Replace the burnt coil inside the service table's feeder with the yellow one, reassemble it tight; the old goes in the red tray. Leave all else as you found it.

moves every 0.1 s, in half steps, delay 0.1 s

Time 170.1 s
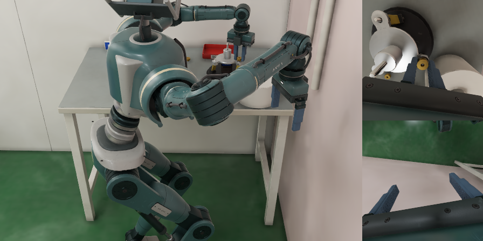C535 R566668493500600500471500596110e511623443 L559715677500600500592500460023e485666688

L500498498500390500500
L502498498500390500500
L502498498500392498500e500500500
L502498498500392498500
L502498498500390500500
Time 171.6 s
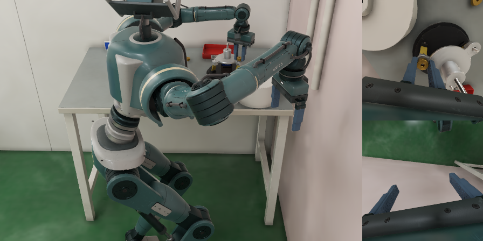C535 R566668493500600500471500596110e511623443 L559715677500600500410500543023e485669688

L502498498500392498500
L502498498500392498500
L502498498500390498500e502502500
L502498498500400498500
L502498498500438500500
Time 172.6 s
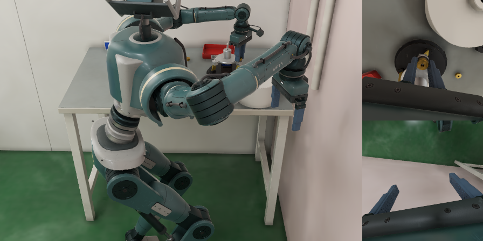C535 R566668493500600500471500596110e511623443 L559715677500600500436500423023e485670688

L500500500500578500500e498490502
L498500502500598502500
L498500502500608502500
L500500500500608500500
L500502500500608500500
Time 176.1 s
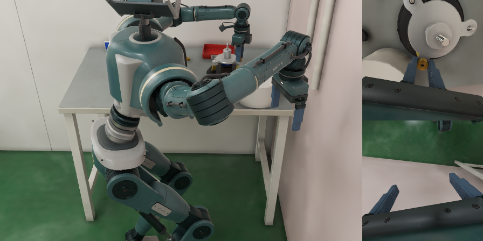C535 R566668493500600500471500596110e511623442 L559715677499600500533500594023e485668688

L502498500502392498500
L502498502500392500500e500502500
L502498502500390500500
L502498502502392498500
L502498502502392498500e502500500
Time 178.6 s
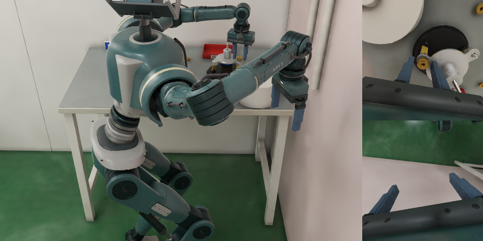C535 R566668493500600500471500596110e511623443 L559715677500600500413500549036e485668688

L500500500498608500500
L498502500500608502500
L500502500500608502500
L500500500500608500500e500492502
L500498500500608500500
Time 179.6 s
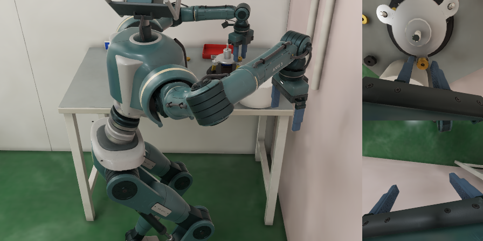C535 R566668493500600500471500596110e511623443 L559715677500600500585500553036e485667688

L500500500500608500500
L500500500500608502500
L500500500500608502500e504494499
L502500500500598500478
L500498500500538498500
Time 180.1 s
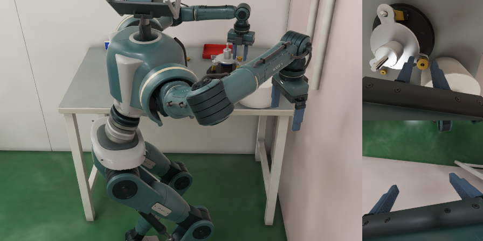C535 R566668493500600500471500596110e511623442 L559715677499600500589501454036e485667688

L498500500500474500500
L500500498500428500500
L500500498500402500500e502500500
L500500498500392500500
L502500498500390500500
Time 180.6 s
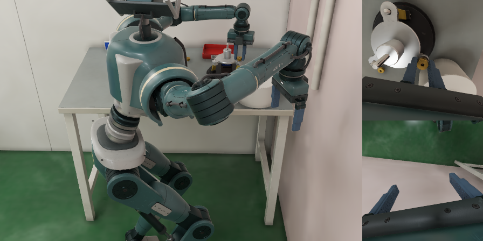C535 R566668493500600500471500596110e511623442 L559715677500600500598500479023e485667688

L502500498500392500500e500498500
L502500498500392498500
L502500498500390498500
L502500498500392498500
L502500498500392500500
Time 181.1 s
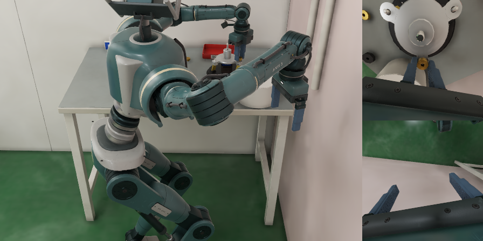C535 R566668493500600500471500596110e511623443 L559715677499600500567500574023e485667688

L502500498502392500500e498496500
L502500498502390498500
L502500498500390498500
L502500498500392500500
L502500498500392500500
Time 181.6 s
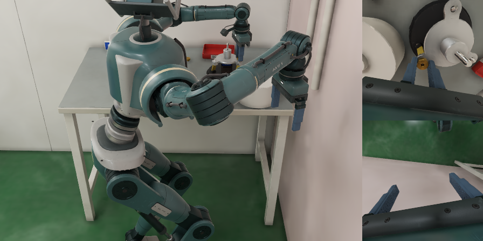C535 R566668493500600500471500596110e511623443 L559715677500600500470500595023e485668688

L502500498500390498500e502502500
L502500500500390498500
L502500500500392500500
L502500500500392500500e500498500
L502500500502390498500
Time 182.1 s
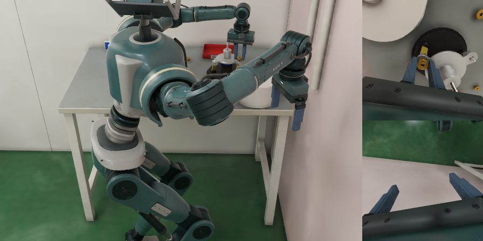C535 R566668493500600500471500596110e511623443 L559714677500600499403500524023e485669688

L502498500502392498500
L502496500500392498500
L502494500500398498500
L500496500500436500500
L500498500
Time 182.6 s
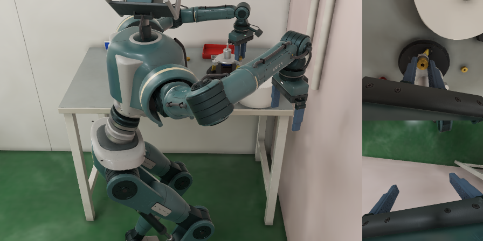C535 R566668493500600500471500596110e511623443 L559714677500600500429500430023e485669688

hold
hold
L498476498
L492458491500504500500e497476505
L468470471500518500500e478484510
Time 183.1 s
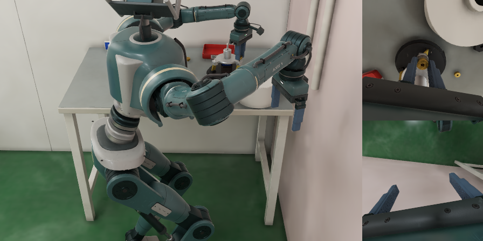C535 R566668493500600500471500596110e511623443 L559712677500600500436500423023e486669688

L444494450500530500500e462502513
L429510436500538500500e452504515
L424520431498542500500e454504513
L424530431498544502500e457508510
L426542433498546502500e463510507
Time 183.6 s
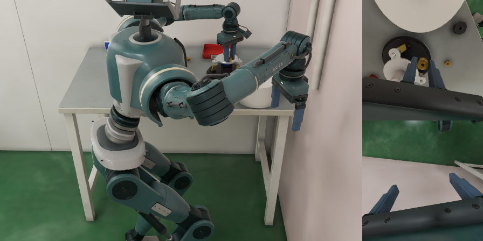C535 R566668493500600500471500596110e511623443 L544710663501600500417501445023e475668691

L433556437498546500500e468512504
L438566443498544500500
L441572446498544500500
L446574449500542500500
L456566462500534500500
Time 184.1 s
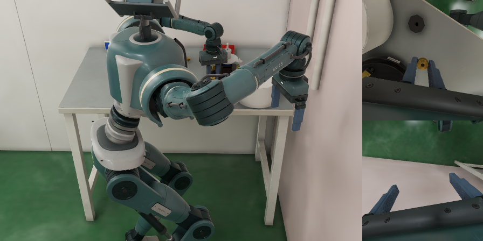C535 R566668493500600500471500596110e511623443 L526726647500600500401500484023e467672693

L470556473498522500500
L483550487498512500500
L493542495
L500524498
L502508500
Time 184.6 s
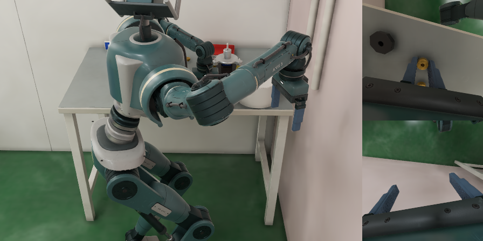C535 R566668493500600500471500596110e511623443 L519742640500600499400500504023e465677692

hold
hold
L500500500
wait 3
L500500500500500500514
hold
hold
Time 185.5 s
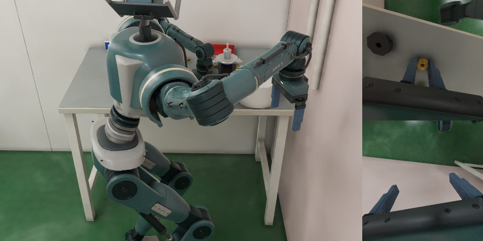C535 R566668493500600500471500596110e511623443 L519742640500600499400500503024e465677692

hold
L502492502
L502472502
L505454505502500500519
L512442518
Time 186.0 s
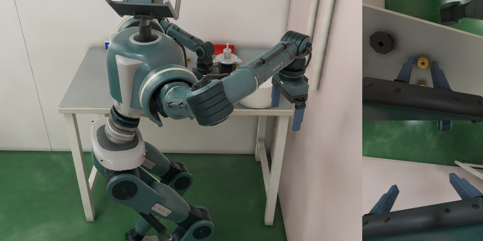C535 R566668493500600500471500596110e511623443 L519740640500600499400500503037e465676692

L521436533
L527430548
L534424559
L536424562500502500500
L538424560
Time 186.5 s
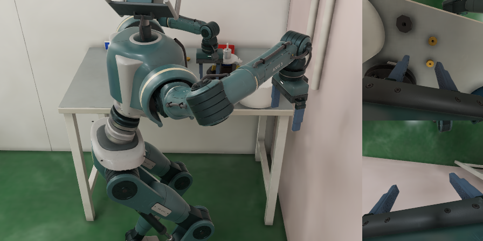C535 R566668493500600500471500596110e511623443 L525721651500600500400500504056e463670693

L538424560
L536426560
L539428564
L542440569502502502500e532482496
L547462577e530482496
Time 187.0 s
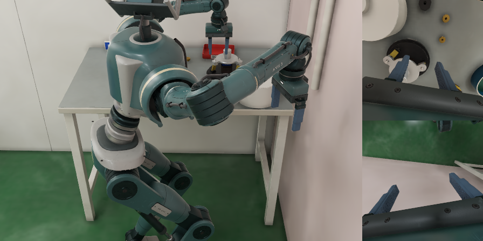C535 R566668493500600500471500596110e511623443 L535700667500600499400500505056e467665693

L545484577e528492495
L536496562e524496495
L524502540e516498497
L510504519
L503502506
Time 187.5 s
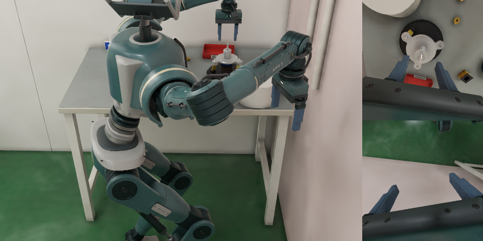C535 R566668493500600500471500596110e511623443 L546694685500600499400500506056e474662692

hold
hold
L500524498
L500548498
L500564500
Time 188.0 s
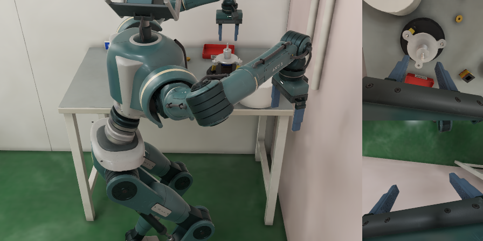C535 R566668493500600500471500596110e511623443 L546696685500600500400500506056e474663692

L500568500
L500558498
L500540500
L500522500
L500508500500502500500
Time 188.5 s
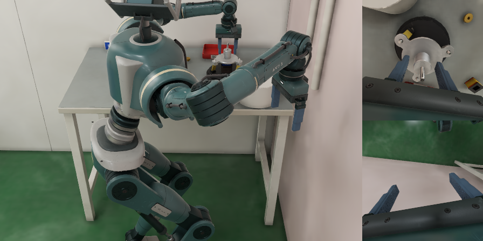C535 R566668493500600500471500596110e511623443 L546712685500600500400500505056e472668692

L500500500
L500498500500500500469
hold
hold
hold
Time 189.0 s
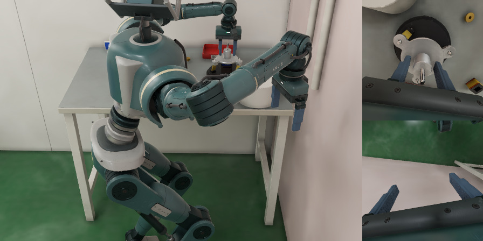C535 R566668493500600500471500596110e511623443 L546713685500600500400500506046e472668692

hold
hold
hold
hold
L500478500
L500456500
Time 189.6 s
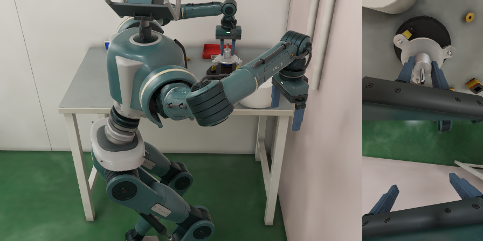C535 R566668493500600500471500596110e511623443 L546713685500600500400500506035e472668692

L496440499
L485436499
L458454496
L429478493
L411496493e406488510
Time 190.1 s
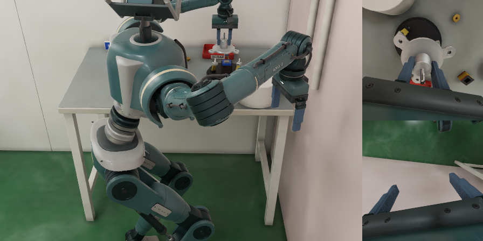C535 R566668493500600500471500596110e511623443 L540700684500600500400500506035e469665693

L402502490
L400504489
L402508490
L409526491
L419546491
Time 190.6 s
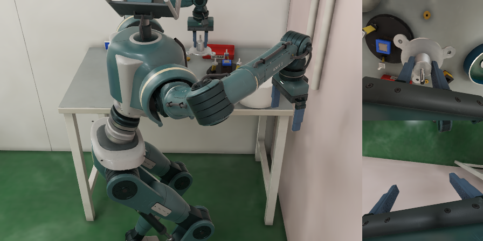C535 R566668493500600500471500596110e511623443 L513702682500600500400500506035e442661693

L433564492
L446576494
L450580495e458488482
L454574495e466492484
L467564496
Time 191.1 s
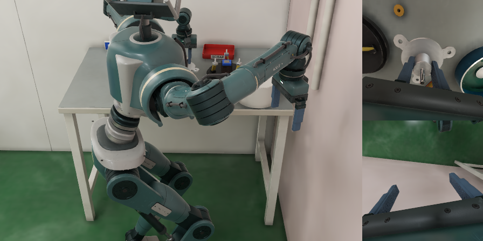C535 R566668493500600500471500596110e511623443 L497722680500600500400500506035e424655687

L479554498
L492544500
L498534498
L500518498
hold
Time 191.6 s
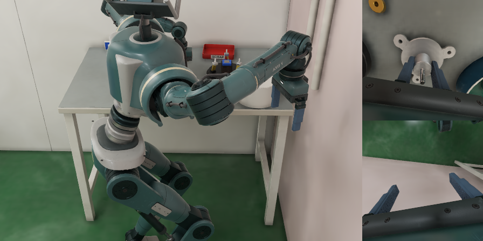C535 R566668493500600500471500596110e511623443 L493736680500600500400500506035e423655686

L500502500
hold
L500498500
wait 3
L500500500500500500514
hold
hold
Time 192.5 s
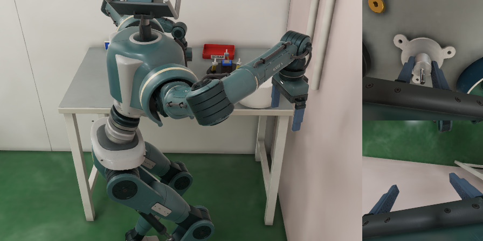C535 R566668493500600500471500596110e511623443 L493736680500600500400500506036e423655686

hold
hold
L500486500
L500468500
L500448500
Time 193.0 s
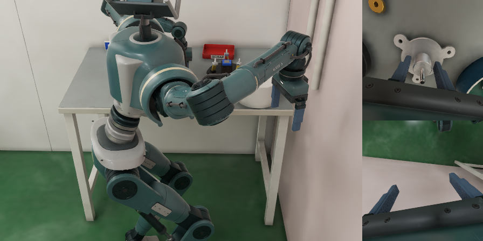C535 R566668493500600500471500596110e511623443 L493735680500600500400500506049e422654686

L502432502500500500505
L519426503
L542428504
L571446507
L591464509
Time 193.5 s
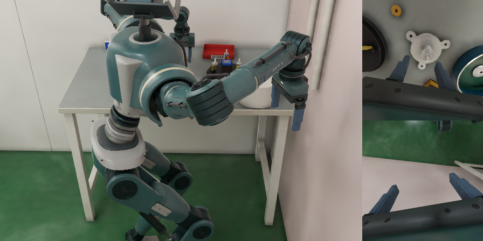C535 R566668493500600500471500596110e511623443 L497717680500600500400500506054e423655686

L600478511
L602486511
L602490511
L602496509e603518507
L602504509
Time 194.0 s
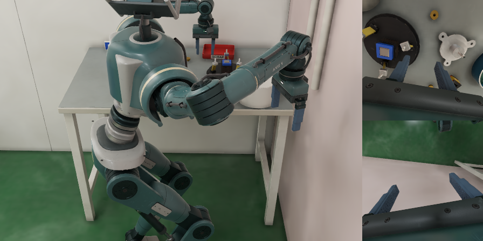C535 R566668493500600500471500596110e511623443 L524710683499600500400500506054e450664694

L598510510
L571524509
L540534507
L517528503
hold
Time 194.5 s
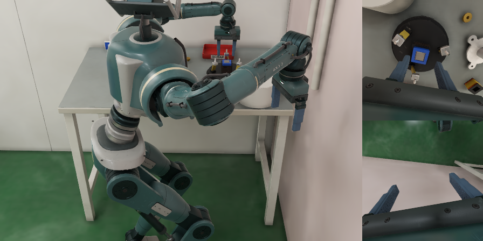C535 R566668493500600500471500596110e511623443 L545714685499600500400499506054e471668692

hold
hold
L500516502
L503530504
L500534502
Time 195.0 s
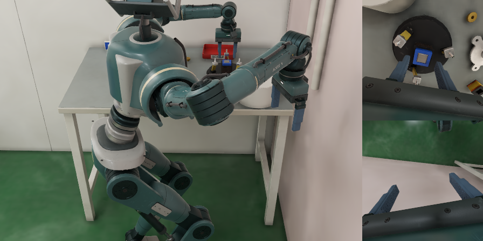C535 R566668493500600500471500596110e511623443 L546717685500600500400500506054e471668692

L500530500
L500516500
hold
L500500500
L498500500500500498476
